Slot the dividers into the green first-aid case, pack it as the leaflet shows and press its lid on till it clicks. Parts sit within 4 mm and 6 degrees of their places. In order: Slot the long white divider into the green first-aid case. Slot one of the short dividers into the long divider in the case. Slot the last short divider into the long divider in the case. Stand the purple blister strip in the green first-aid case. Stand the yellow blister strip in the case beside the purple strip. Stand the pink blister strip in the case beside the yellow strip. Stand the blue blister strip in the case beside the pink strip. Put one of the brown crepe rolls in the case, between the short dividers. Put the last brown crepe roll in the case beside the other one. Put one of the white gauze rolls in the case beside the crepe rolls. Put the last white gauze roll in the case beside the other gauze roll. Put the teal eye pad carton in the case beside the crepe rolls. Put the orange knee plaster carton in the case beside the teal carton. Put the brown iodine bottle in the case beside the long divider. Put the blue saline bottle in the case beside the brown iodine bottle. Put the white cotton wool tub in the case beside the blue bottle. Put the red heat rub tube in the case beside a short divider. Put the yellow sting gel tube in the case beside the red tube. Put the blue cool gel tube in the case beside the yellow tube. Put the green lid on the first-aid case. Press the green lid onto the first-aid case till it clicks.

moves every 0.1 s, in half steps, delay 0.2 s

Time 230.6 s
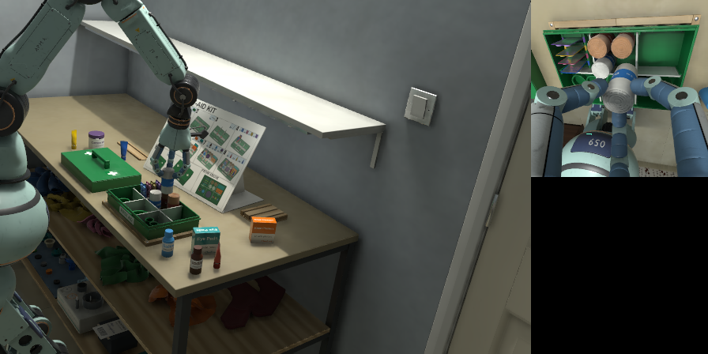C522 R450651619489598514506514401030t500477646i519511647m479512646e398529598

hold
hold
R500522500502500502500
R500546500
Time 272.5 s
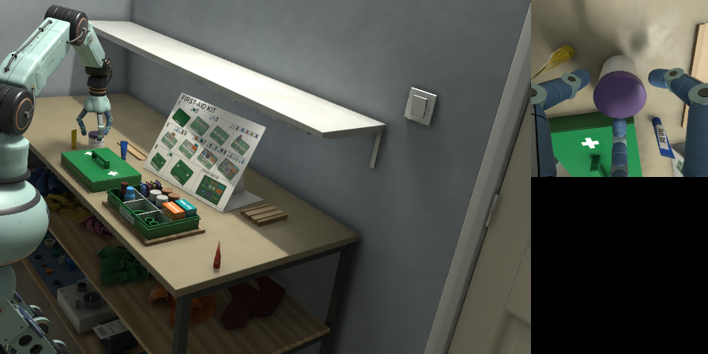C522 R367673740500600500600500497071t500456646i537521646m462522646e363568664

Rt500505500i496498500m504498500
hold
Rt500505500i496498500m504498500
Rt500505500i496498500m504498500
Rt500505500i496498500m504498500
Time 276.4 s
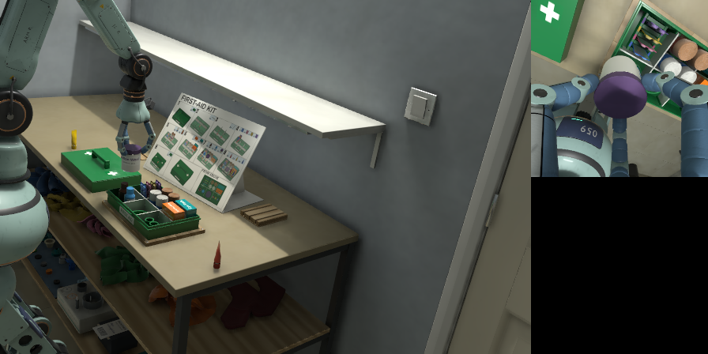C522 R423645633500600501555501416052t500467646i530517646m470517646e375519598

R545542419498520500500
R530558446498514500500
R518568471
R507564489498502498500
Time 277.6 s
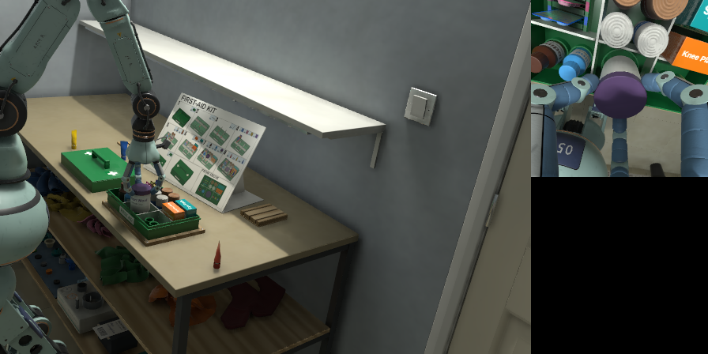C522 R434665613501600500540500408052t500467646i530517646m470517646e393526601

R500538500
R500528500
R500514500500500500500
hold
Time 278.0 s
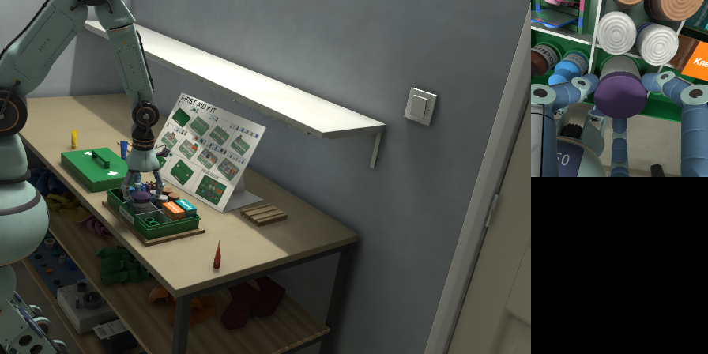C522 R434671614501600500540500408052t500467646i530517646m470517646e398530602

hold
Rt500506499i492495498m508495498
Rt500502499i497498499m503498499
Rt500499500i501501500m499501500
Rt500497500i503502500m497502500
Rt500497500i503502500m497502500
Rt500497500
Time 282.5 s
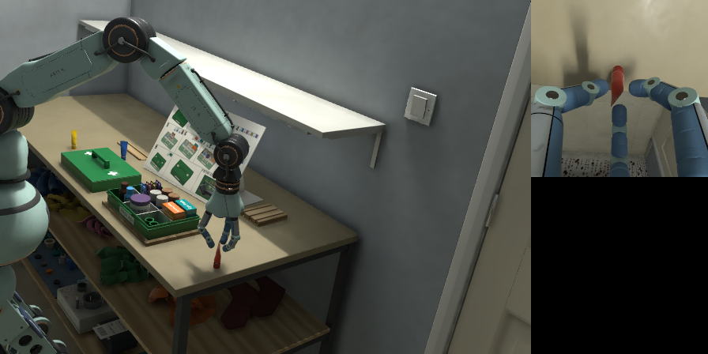C522 R495672562500600500597500523024t500479646i516510645m483510645e429555576

Rt500504500i497498501m503499501
Rt500505500i496497500m504498500
Rt500505500i495497500m505498500
Rt500505500i495497500m505497500
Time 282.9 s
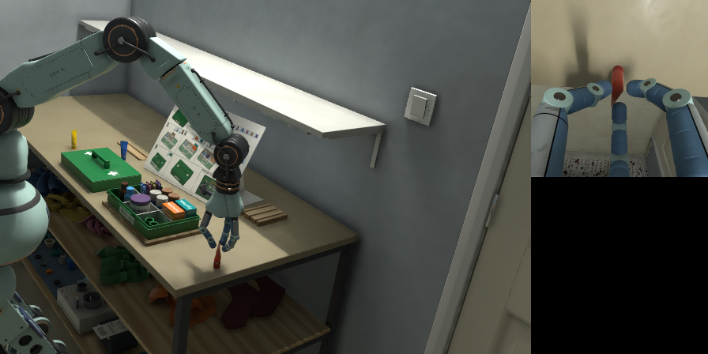C522 R495672562500600500597500523017t500484646i514508647m485509647e429555576

Rt500505500i495497500m504497500
Rt500505500i495497500m505497500
Rt500499500i499499500m505497500
Rt500499499i500499499m506497499
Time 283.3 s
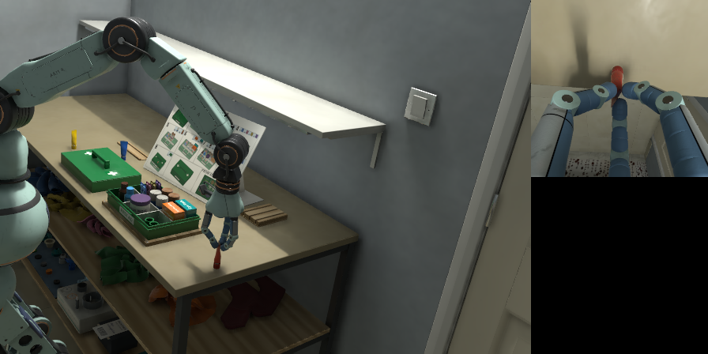C522 R495672562500600500597500523008t500488647i509506648m489507647e429555576

Rm506496499
Rt500506498i494496497m504497497
Rt500510497i489494495m507495495
Rt500510496i489494494m507495494
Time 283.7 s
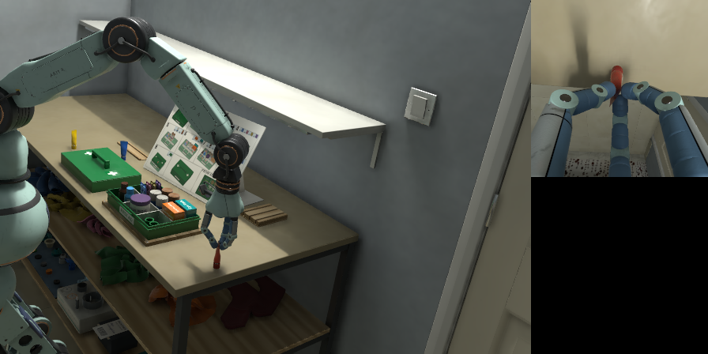C522 R495672562500600500597500523005t500487647i509505647m494504647e429555576

Ri491494495
hold
hold
R500472500
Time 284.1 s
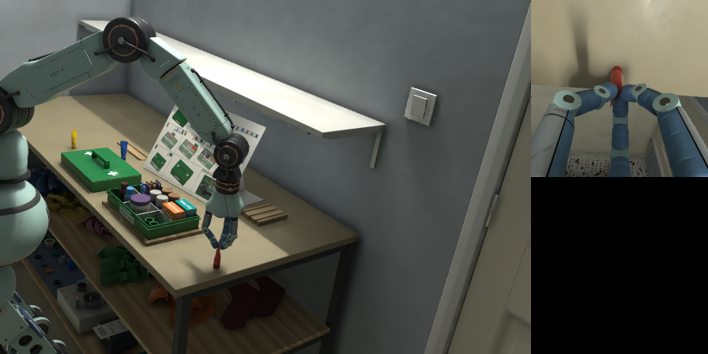C522 R495672562500600500597500523002t500489647i506505647m494505646e429555576

R498440502
R489416507500506500500
R479406516500514500500
R453416536500530500500
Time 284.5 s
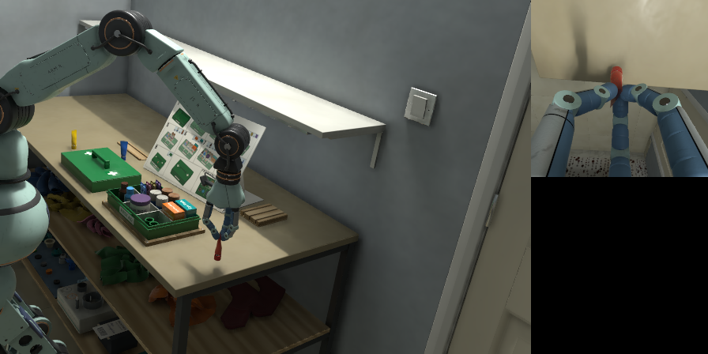C522 R494661563501600500598500521002t500489647i506505647m494505646e424549577

R427436556500548502500
R408464571500560502500
R397484580500566500500
R391496581500568500500
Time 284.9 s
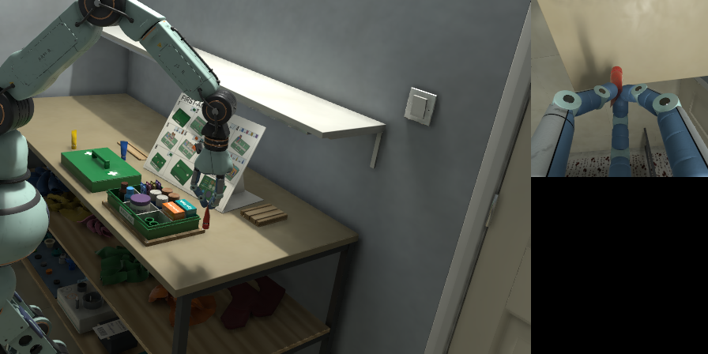C522 R480647574501600499599499489002t500489647i506505647m494505646e409534583

R391500581502570502500
R397506578502566502500
R406516573502562502500
R423534558502550502500
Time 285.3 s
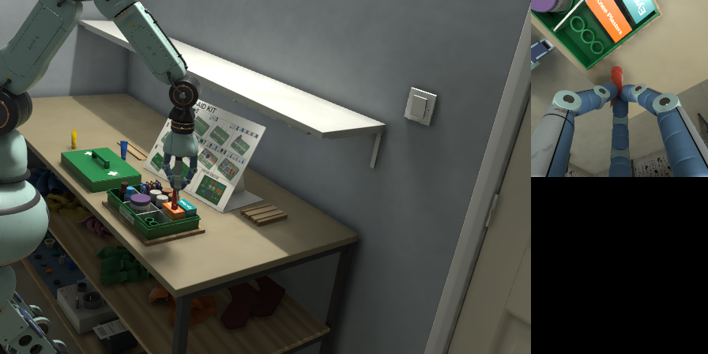C522 R459646590501600499584499446002t500489647i506505647m494505646e397527589

R444548542500536500500
R470552522500520500500
R489548507
R498530502
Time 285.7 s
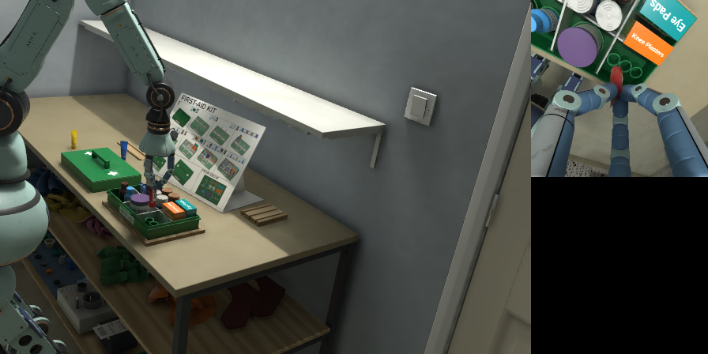C522 R444654601500600499562499422002t500489647i506505647m494505646e390524594

hold
hold
hold
R500518498500496500500
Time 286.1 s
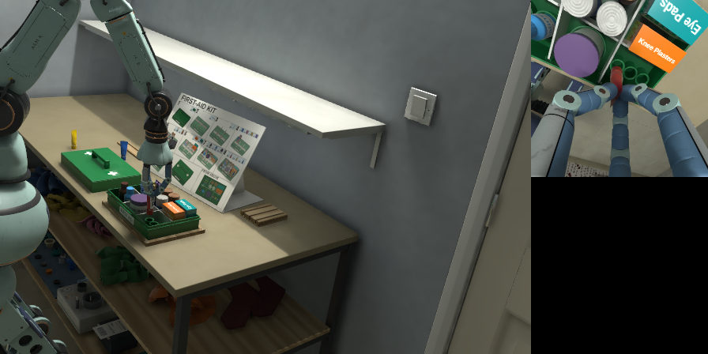C522 R444660601500600499561499421002t500489647i506505647m494505646e395526595

R500536498500492498500
R500542500500492498500
R500538500
R500530500
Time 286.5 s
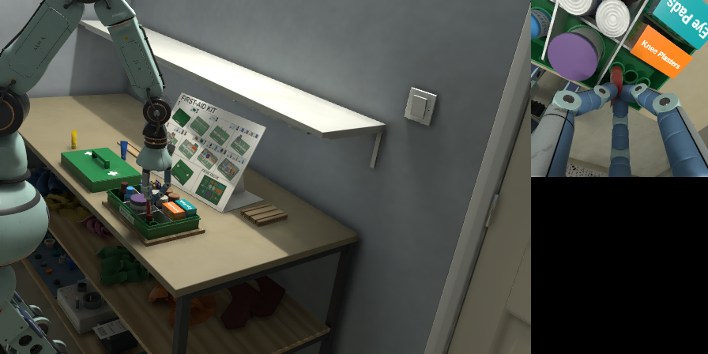C522 R444666601501600499565499424002t500489647i506505647m494505646e399529596

R500522500
R500512500
hold
hold
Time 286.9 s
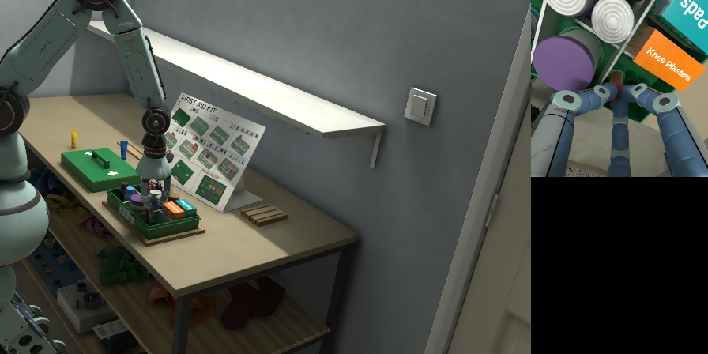C522 R444671601501600499565499424002t500489647i506505647m494505646e403532597

Ri492492495
Rt500506497i494494496m505496496
Rt500502499i498498499m502499499
Rt500499500i501501500m499501500
Rt500497500i503502500m497502500
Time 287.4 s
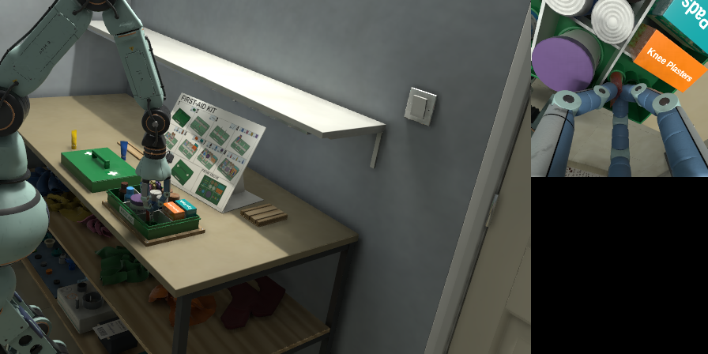C522 R444671601501600499565499424003t500488647i506505647m493505646e403532597

Rt500495500i504503500m495502500
Rt500493499i508504500m493503500
Rt500496500i507503500
Rt500499500i505501500
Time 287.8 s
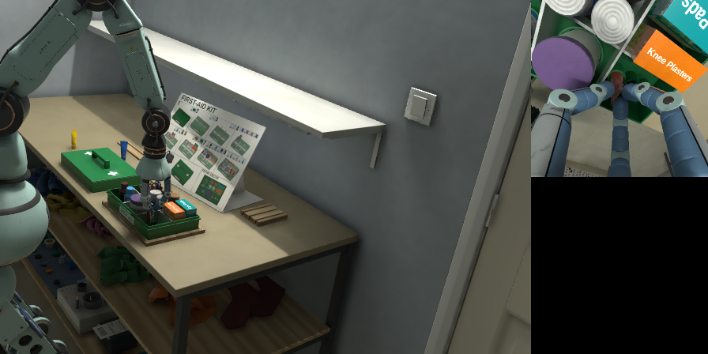C522 R444671601501600499565499424013t500483647i511508647m489507646e403532597

Rt500501500m498501500
hold
R498496500
R498474502
R495448508500494500500
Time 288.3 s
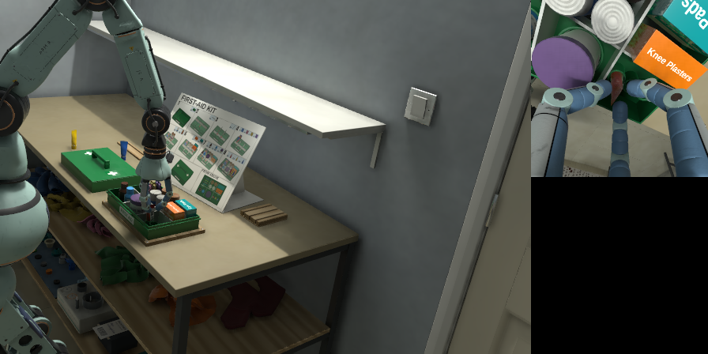C522 R444671601501600499565499424020t500482647i515509647m485509646e403532597

R477438532500474500500
R455442563500454500500
R439462587500436502500
R430482597500426502500
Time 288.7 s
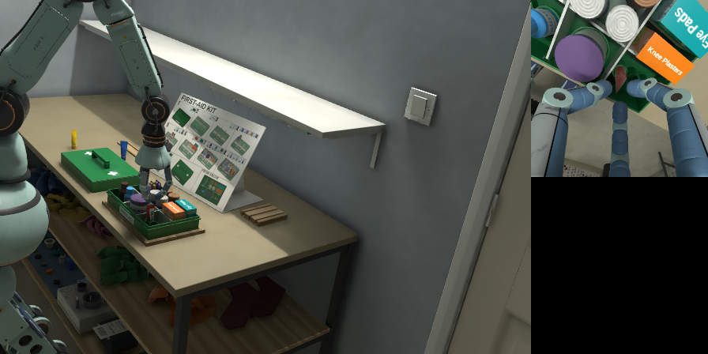C522 R440660606501600500575499433020t500482647i515509647m485509646e390524597

R425494606500420502500
R423500608500420502500
R425500608502420502500
R423500608502418502500
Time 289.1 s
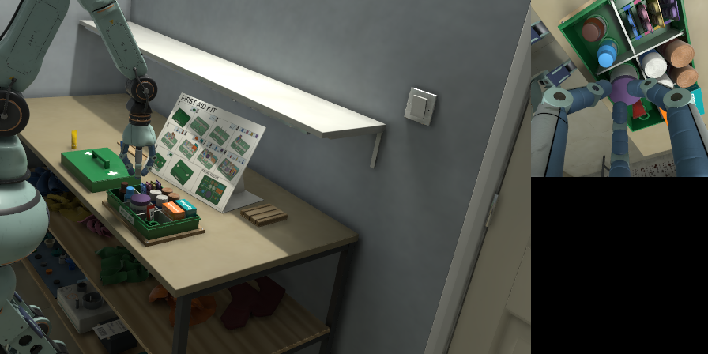C522 R425656628501600499598498482020t500482647i516509647m485509646e382522603

R423502608502418502500
R423502610502418502500
R423502608500420502500
R423502608500420502500
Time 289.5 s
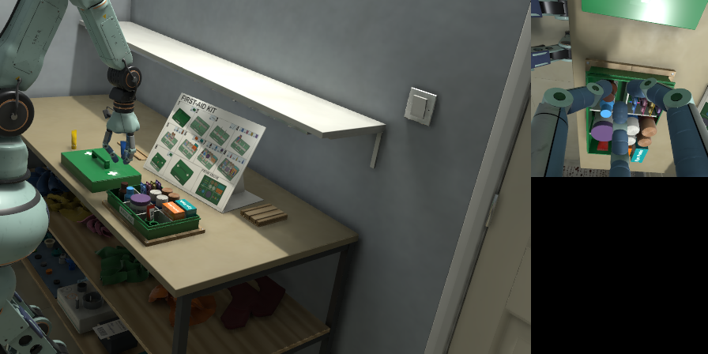C522 R408656651502600499591499542020t500482647i516509647m485509646e377524612

R423502608502418504500
R423502610502418504500
R423502610502418502500
R423502610502418502500
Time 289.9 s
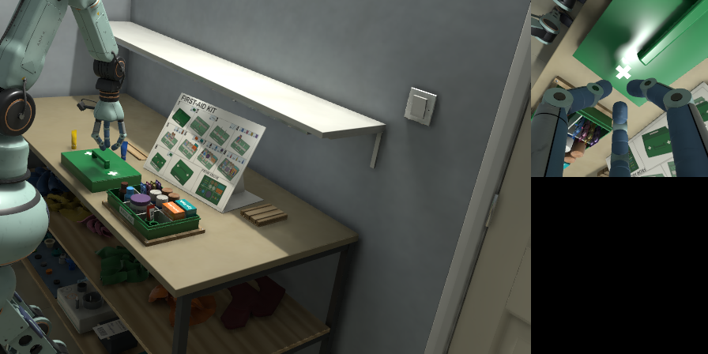C522 R392656674501600499550500587020t500482647i516509647m485509646e373528624

R423502608500418502500
R423502608500420502500
R423502608502420502500
R425502606502422500500
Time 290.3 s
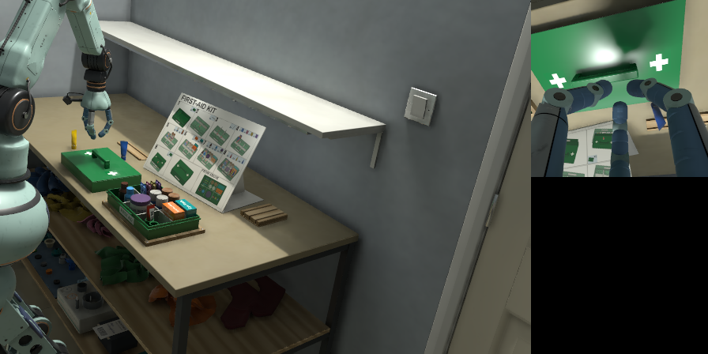C522 R375656698501600499490501600020t500482647i516509647m485509646e367535638

R425502604502422500500
R427504602502424502500
R434510593502430502500
R443518580502440500500
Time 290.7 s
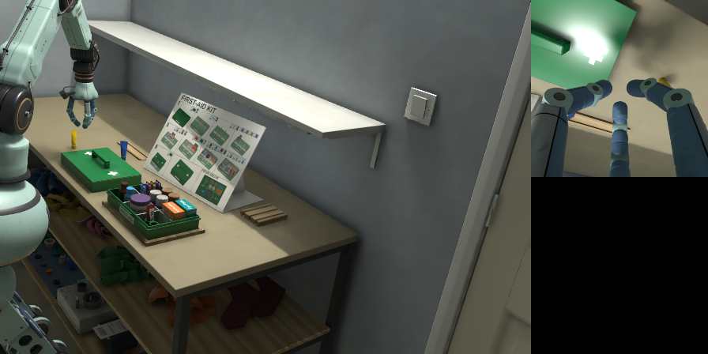C522 R360656719501600499441501581020t500482647i516509647m485509646e360544648

R461526555502458500500
R480532528502478500500
R493522511502492502500
hold
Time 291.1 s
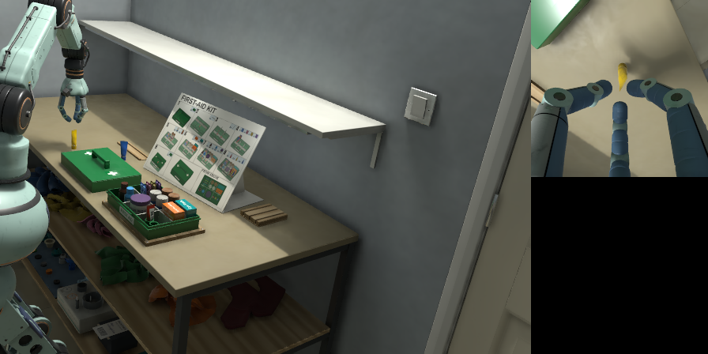C522 R347660736500600499411501546020t500482647i516509647m485509646e353559660

hold
R502500498
Rt500494500i505503500m494502501
R500502504500498498500
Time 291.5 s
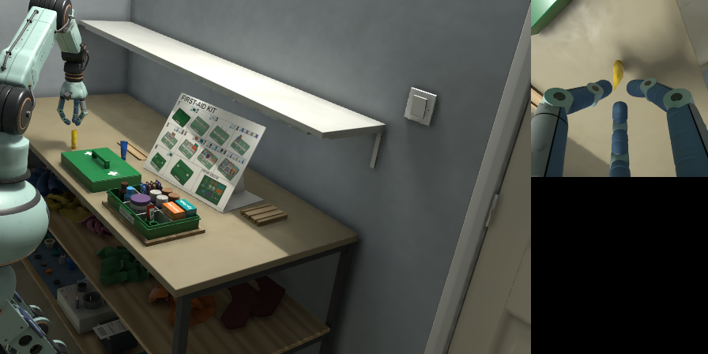C522 R347662737500600500411500545020t500482647i516509647m485509646e353559661

R497506510m495502500
R497522508
R500538502
R500544500
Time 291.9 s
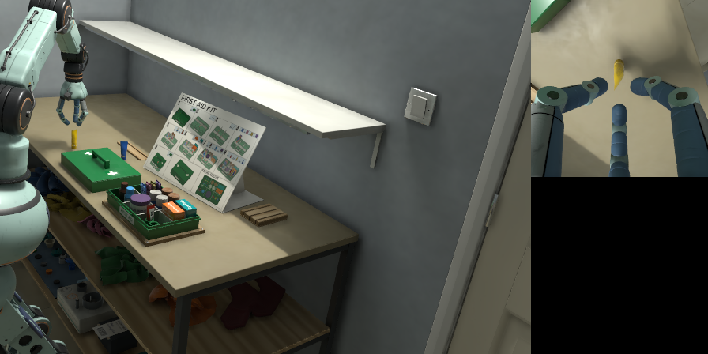C522 R347663738500600500410500544031t500476647i520512647m480511647e353561662

R500538500
R500522500
hold
hold
